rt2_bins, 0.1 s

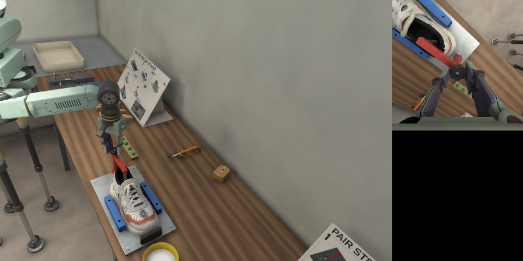R 665 -305 181, 0 -1 -100, -93 37 -1, 33. Base. Camera 826 -1104 916, 14 78 -61, 99 -8 13

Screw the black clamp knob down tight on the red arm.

0 128 128 128 128 127 128 148 128 128 128
